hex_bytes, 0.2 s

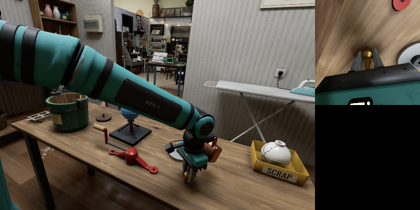R 137 442 429, 0 100 0, -42 0 91, 28. Camera 471, 2 36 93, 100 -5 0

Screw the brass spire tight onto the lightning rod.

8017FF7D3800800800D5B
